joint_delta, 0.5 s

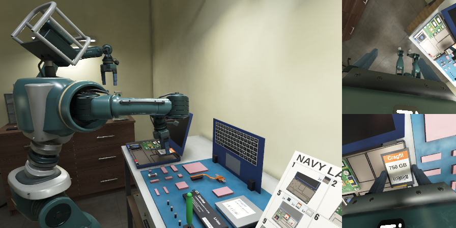R joints 90 48 -106 108 -106 75 94, 463 -225 72, 15 -9 -98, -50 -86 0, 69. L joints 141 37 -124 81 -52 98 -146, 472 250 407, 0 0 -100, 0 -100 0, 110. Torso joints 410. Base. Camera -309 -879 490, 76 61 -21, 62 -78 -1

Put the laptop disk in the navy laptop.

R472266517253542491486486 L502498501496502504499500 T497 B500500500
